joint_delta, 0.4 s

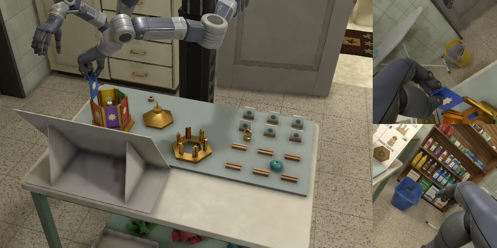R joints 96 32 -44 113 66 -79 -29, 421 -431 1004, 42 5 -90, 90 9 43, 96, tips 15 -12 123, 21 106 124, 4 106 125, -13 107 122, -28 104 102. L joints -2 91 -76 44 105 -66 -44, 585 -137 1049, 7 -7 -100, -9 99 -8, 0, tips 15 -41 123, 24 -52 125, 6 -53 125, -10 -43 56, -22 -41 51. Torso joints 571. Base. Camera 1598 583 1813, -73 -27 -63, -35 94 1

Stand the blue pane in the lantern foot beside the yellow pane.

L485497507461511481483500t508456470i494525486m498522485r500500500l500500500 B500500500
